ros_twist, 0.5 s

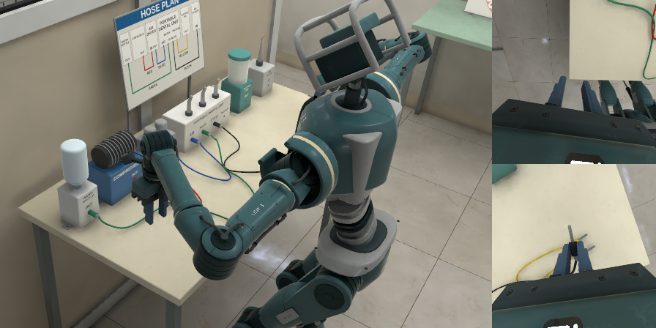R 368 -610 899, 34 -8 -94, -20 -98 1, 14. L 318 401 1025, 4 -2 -100, -19 -98 1, 31. Base. Camera -397 1269 1977, 40 -72 -57, -84 -53 8

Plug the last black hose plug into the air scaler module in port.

right_twist: {linear: {x: 0.000, y: 0.000, z: 0.000}, angular: {x: 0.00, y: 0.00, z: 0.00}}
right_gripper: {position: 0.000}
left_twist: {linear: {x: 0.000, y: 0.000, z: 0.000}, angular: {x: 0.00, y: 0.00, z: 0.00}}
left_gripper: {position: 0.031}
cmd_vel: {linear: {x: 0.036, y: -0.088}, angular: {z: 0.236}}
